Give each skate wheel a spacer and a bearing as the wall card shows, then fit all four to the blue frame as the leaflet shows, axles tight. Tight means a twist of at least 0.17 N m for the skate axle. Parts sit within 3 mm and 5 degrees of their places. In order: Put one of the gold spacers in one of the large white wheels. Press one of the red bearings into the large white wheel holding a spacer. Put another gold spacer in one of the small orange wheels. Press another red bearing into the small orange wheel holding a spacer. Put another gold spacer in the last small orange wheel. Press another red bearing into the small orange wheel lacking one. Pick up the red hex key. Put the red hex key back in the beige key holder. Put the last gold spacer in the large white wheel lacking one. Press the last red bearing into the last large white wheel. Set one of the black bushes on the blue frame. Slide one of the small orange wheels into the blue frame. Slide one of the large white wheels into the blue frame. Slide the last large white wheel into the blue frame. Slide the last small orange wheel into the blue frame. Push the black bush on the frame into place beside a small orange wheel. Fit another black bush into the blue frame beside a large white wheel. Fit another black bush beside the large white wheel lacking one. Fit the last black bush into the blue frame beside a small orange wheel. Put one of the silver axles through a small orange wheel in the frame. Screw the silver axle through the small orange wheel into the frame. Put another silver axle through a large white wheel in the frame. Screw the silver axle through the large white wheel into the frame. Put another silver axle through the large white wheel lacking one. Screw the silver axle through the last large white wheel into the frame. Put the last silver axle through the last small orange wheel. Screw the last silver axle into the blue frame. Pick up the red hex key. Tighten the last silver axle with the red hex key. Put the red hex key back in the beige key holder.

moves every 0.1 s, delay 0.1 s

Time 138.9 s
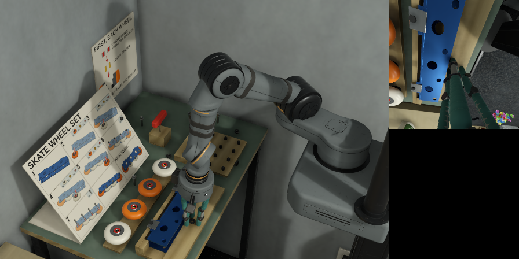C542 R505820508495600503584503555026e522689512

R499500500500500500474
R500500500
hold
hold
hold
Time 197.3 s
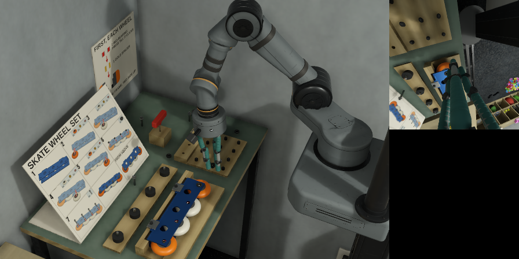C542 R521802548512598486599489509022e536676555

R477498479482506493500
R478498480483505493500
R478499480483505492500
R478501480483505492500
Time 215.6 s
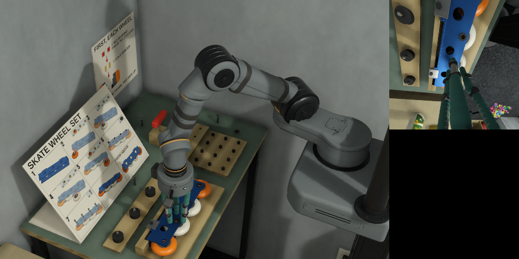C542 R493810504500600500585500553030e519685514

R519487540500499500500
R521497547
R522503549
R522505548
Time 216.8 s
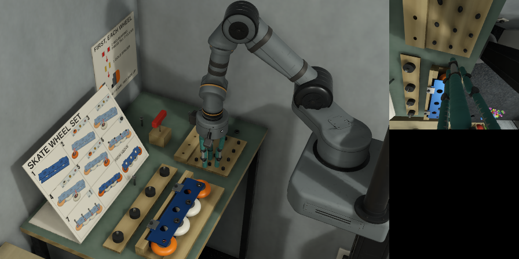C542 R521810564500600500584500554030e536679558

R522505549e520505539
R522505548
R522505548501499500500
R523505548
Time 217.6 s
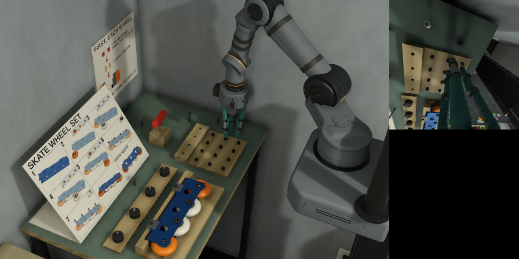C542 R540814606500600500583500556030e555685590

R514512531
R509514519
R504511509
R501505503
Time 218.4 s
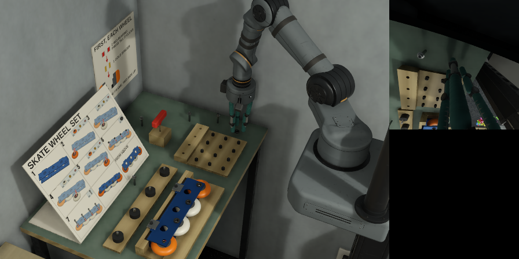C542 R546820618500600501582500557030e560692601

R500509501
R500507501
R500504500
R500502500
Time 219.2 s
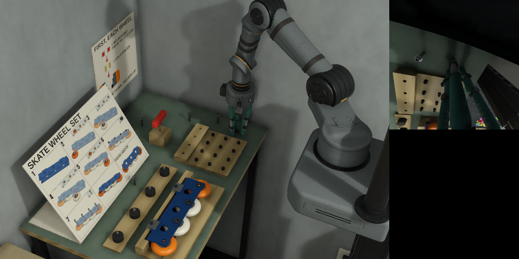C542 R546824618500600501582500557030e559695602

hold
hold
hold
hold
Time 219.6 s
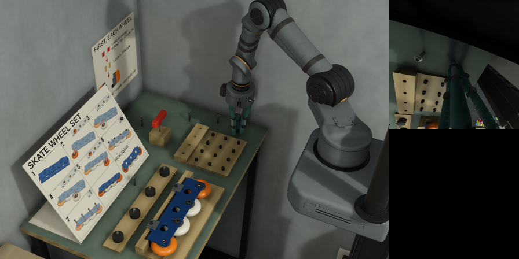C542 R545824618500600501582500557018e559695602

hold
hold
R500498500
R499490498
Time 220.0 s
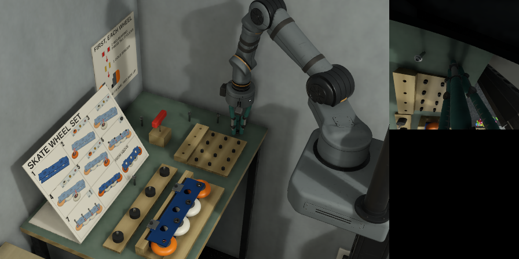C542 R545824618500600501582500557017e559695602

R497482493
R490482478
R483487463
R478491454
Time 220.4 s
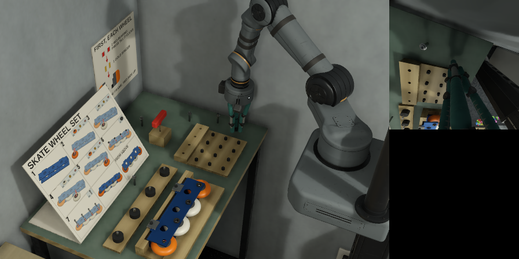C542 R543818612499600501582500557017e559690598

R478494453
R478495453
R479494453e479494466
R479494453e482492464
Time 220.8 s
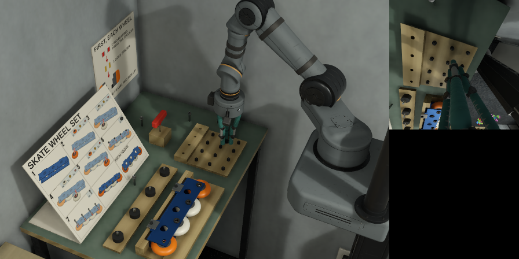C542 R533815591500600501582500557017e548684584

R479495452
R478495452
R478495452
R479494453
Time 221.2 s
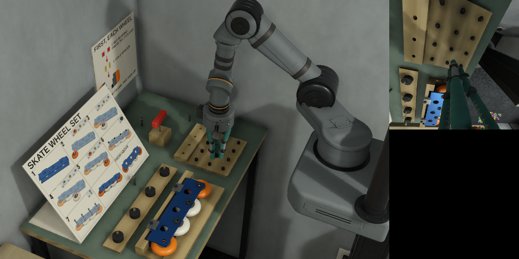C542 R525813573500600501582500557017e539682568

R479494453
R479495452
R478495452500500500500
R478495453
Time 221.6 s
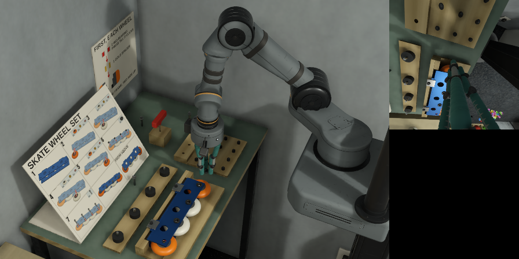C542 R514810550500600501582500557017e532680551

R478495453
R478494453
R479494453
R479495453
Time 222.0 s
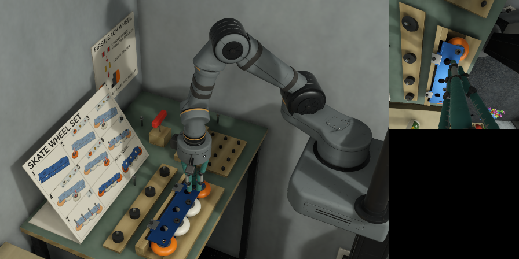C542 R506808532500600501582500557017e527679534

R478495453
R478495453
R478495453
R478497452
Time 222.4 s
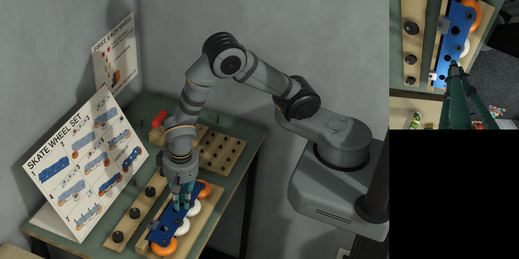C542 R495805508500600501582499557017e523680520

R478500454
R481506459
R484512466
R490516479e493517486
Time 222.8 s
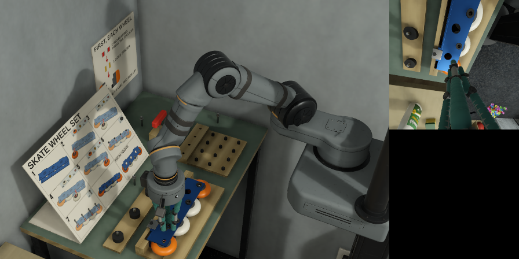C542 R487806489501600501582499557017e519684506

R495516491
R499509498
R500503500
R500500500
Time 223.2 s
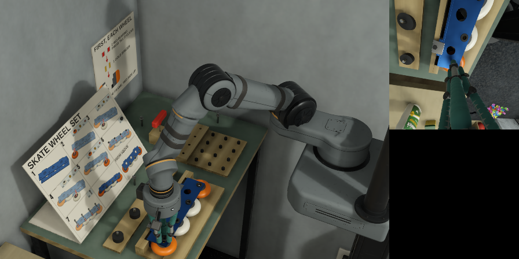C542 R485811485500600500582500557017e516690501

hold
R500500500
R500503500
R500505500
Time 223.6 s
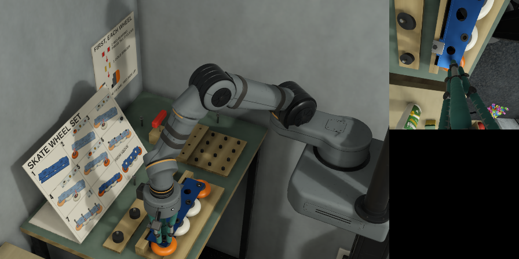C542 R485811485500600500582500557017e516690501

R500504500
R500502500
R500501500
R500501500
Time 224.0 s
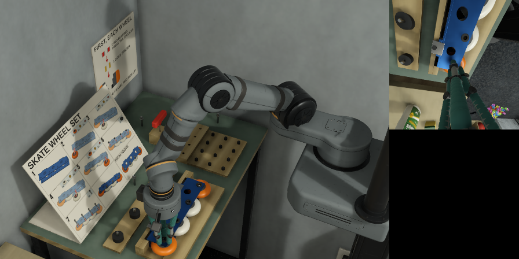C542 R485813485500600500582500557017e515691501

R500502500
hold
R500501500
R500501500
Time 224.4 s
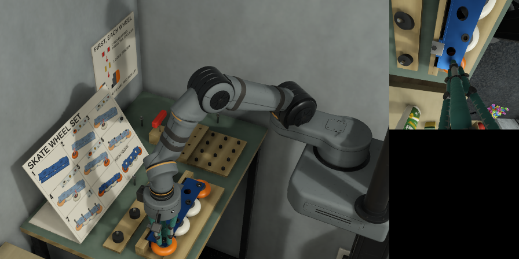C542 R485814485500600500582500557017e515692501

hold
hold
R500501500500500500510
R500501500500500500509
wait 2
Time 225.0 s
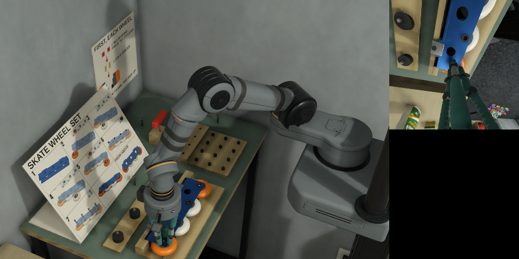C542 R485814485500600500582500557023e515692501

R499496500500500500495
R500487500
R497481508
R492479521500498499500
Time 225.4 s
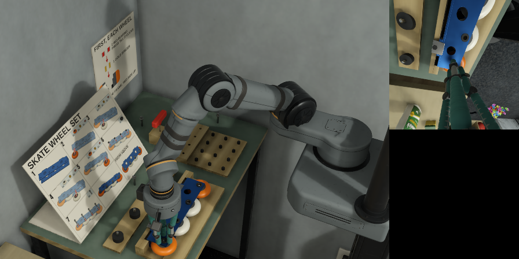C542 R485811485499600500582500557021e516690501

R486485533500497499500
R482494541500497500500
R481501545500497500500
R481503545500497500500
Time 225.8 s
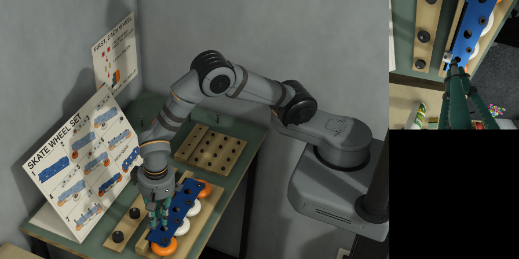C542 R479805498500600500580500560021e516687511

R481503544500497500500
R481503544501497500500
R481504545501497500500
R481504545500497500500
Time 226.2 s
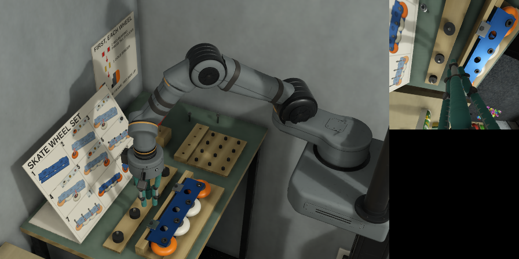C542 R471806517500600500577500564021e512690524

R481503545500497501500
R481503544500497501500
R482504541500497501500
R484505536501497501500
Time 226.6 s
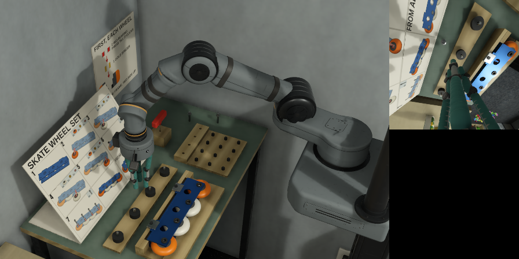C542 R463807537500600500574500567021e508696536

R488506528501497500500
R492508518501497500500
R495507509500497501500
R498504503
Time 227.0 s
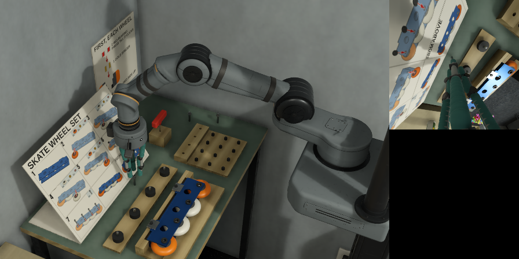C542 R458810550501600500571499571021e506703543

hold
hold
hold
R499504499
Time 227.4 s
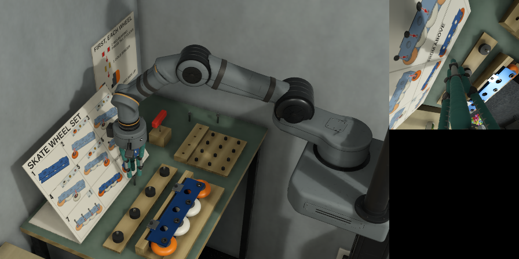C542 R457811550500600500570500572021e506704544

R499507500
R499508500
R500506500
R500504500
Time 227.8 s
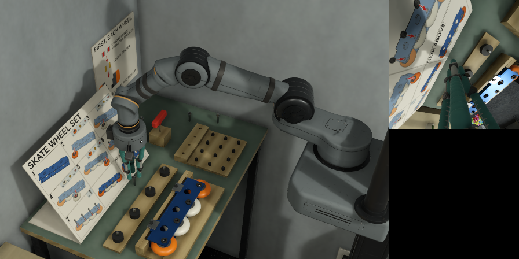C542 R457814550500600500570500572021e505706544

R501503500
hold
hold
hold
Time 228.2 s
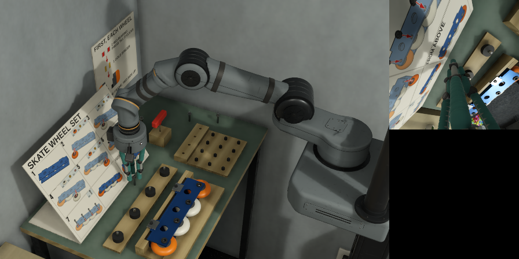C542 R457815550500600500570500572021e505707544

R500500500500500500479
hold
hold
hold
hold
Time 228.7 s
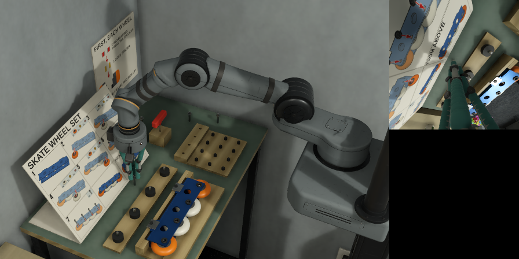C542 R457815550500600500570500572009e505707544

hold
hold
hold
R500496499500497500500
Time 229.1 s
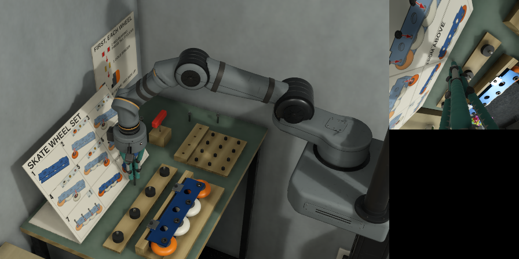C542 R457815550500600500570500572007e505707544

R501489497500491500500
R504485491500486500500
R508484482500484500500
R512485474500482499500
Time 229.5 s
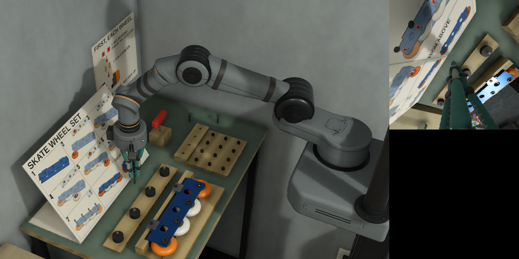C542 R458811549499600500560500580007e506703543

R514487468500481499500
R514491466500482499500
R515493466500482499500
R515493466500482500500
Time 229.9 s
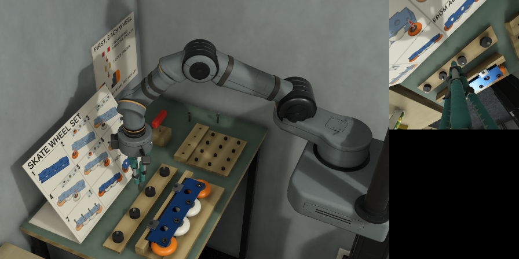C542 R462806537499600501540500592007e509695535

R515493465500482500500
R515492465499481499500
R515493464499481499500
R515493465500482499500
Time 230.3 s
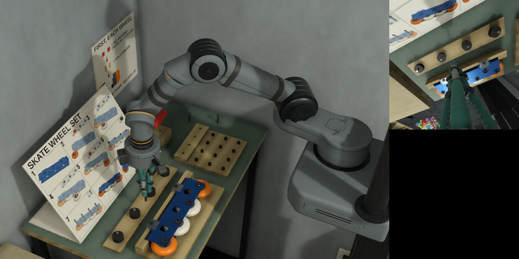C542 R470803521499600501509499600007e513689526

R515493465500482499500
R515493465500482499500
R515493465500482499500e512495482
R515493466499482500500e511495483
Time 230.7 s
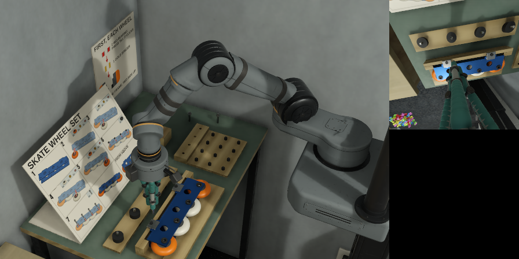C542 R476800505499600501482499598007e517684517

R515494467499481500500
R513496469499481499500
R511500473500482499500
R508506480500485500500
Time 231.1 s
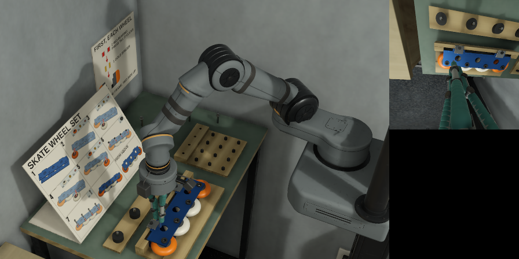C542 R483797491499600500455500589007e521682509

R504512490500491500500
R501511497499496500500
R499505500
R500501501500500500500
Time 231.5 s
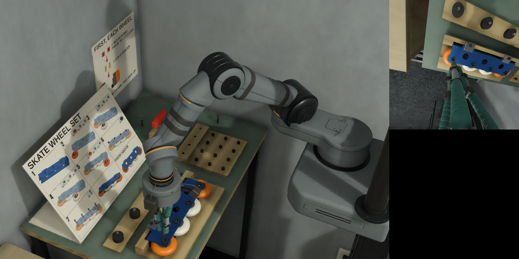C542 R485800485500600500442500581007e521684505

hold
hold
R500503499
R501505499
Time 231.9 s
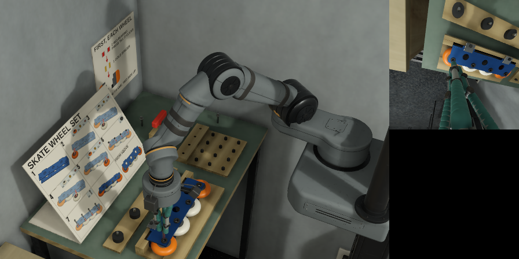C542 R485801485499600500442500581007e521684505

R501504500
R500503500
R500503500
R500504500
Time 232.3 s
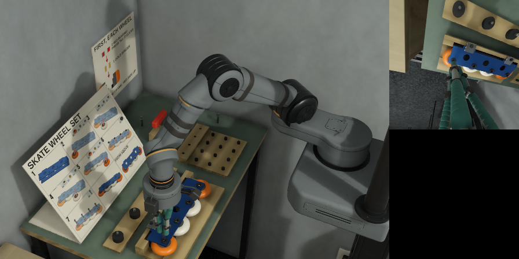C542 R485803485499600500442500581007e520686504

R500505500
R500505500
R500504500
R500504500
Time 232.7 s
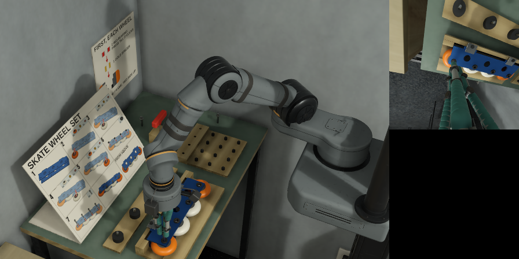C542 R485805485500600500442500581007e520687504

R500504500
R500505500
hold
hold
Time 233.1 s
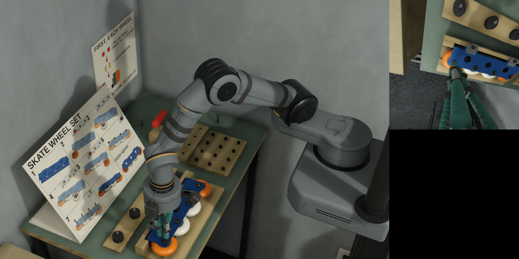C542 R485807485499600500442500581007e519688503

hold
R500503500
R500507500
R500508500
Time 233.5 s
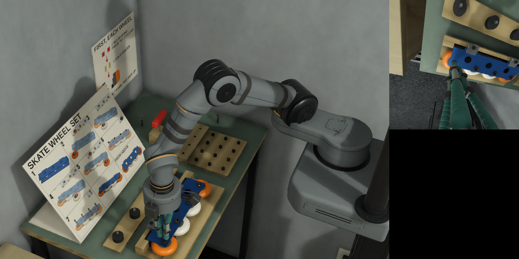C542 R485808485499600500442500581007e519689503

R500507499
R500506499
R500505500
hold
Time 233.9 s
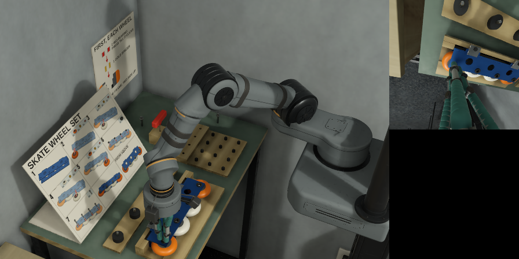C542 R485811485500600500442500581007e517691503

R500501499500503500500
R500501499500522500500
R500501499500542500500
R500501499500552500500
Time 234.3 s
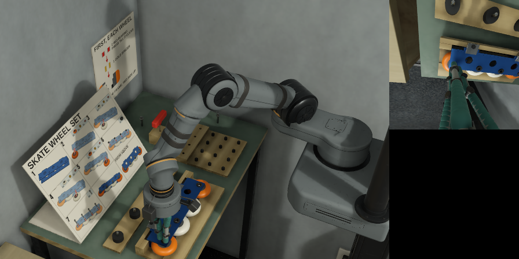C542 R485811485499600500461500592007e517691503

R500501499500554500500
R500501499500554500500
R500501499500553500500
R500501499500554500500
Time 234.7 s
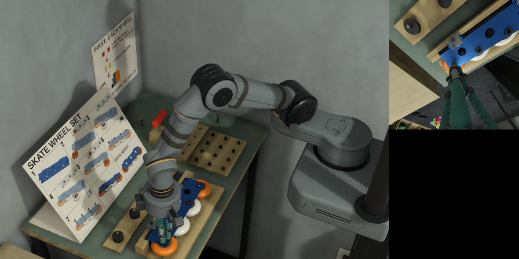C542 R485811485500600500538500592007e517691502

R500502499500554500500
R500501499500554500500
R500501499500554500500e501501501
R500501499500554500500
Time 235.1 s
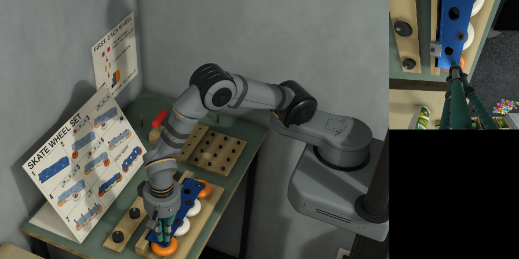C542 R485811485500600500593500537007e516691502

R500501499500553500500
R500501499500554500500
R500501499501553500500
R500501499501553500500
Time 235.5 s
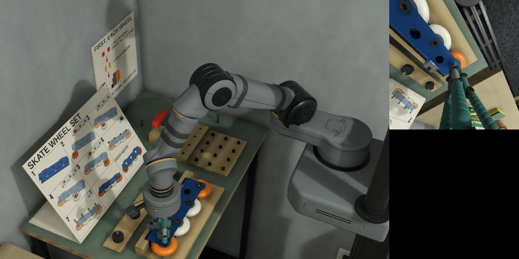C542 R485811485500600499595500468007e516690502

R500501499500550500500
R500501499500532500500
hold
hold
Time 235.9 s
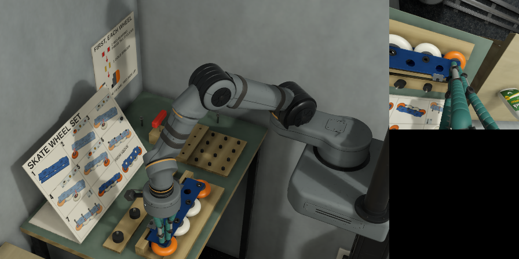C542 R485811485500600500554500416007e516690501

hold
R500501499500499500510
R500501499500495500500
R500501499499477500500
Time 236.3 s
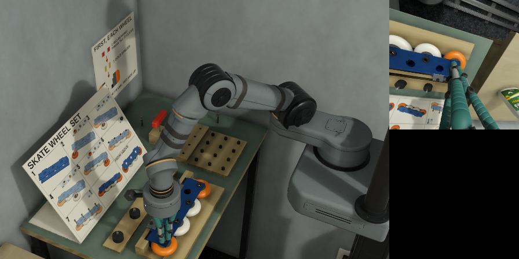C542 R485811485500600500555500416011e516690501

R500502500499457500500
R499502500500447500500
R499500500500445499500
R500500500500444499500
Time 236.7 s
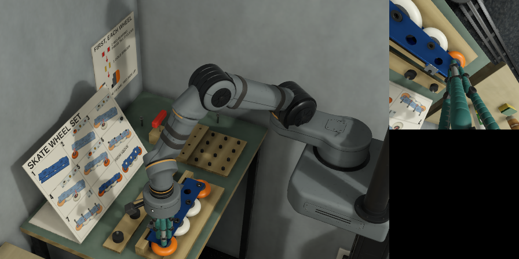C542 R485812485500600500593500464017e516690501

R500500500500445500500
R500500501499445500500
R500500500499445500500e503502504
R499500500500445500500
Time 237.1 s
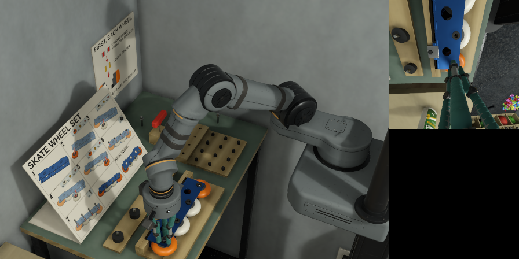C542 R485811485500600500589500545017e516691501

R500500500500445500500
R500500500500445499500
R500500500500445499500
R499500500499445500500
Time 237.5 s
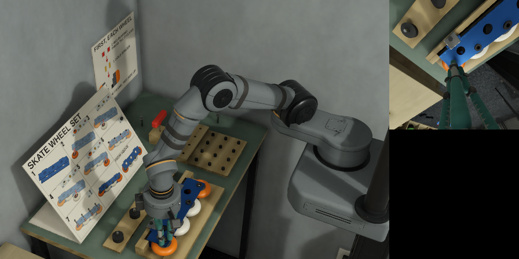C542 R485811485500600501527499596017e517691502

R500500500499445500500
R500499501500445499500
R500500500500445499500
R500500499500445500500
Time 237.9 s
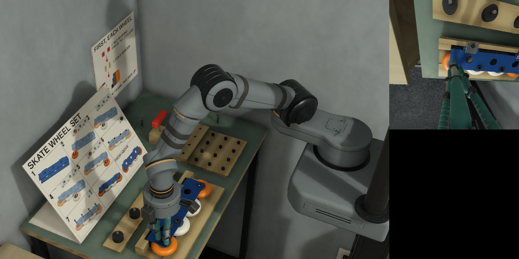C542 R485811485500600500448500585017e517691502

R500500500500445500500
R500500500500445500500
R500500500500445499500
R500500500500445499500
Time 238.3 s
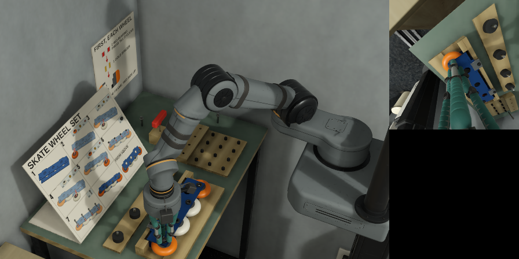C542 R485811485499600500402499519017e517691502

R500500500499445500500
R500500500499445500500
R500499500500445500500
R500500500500445500500
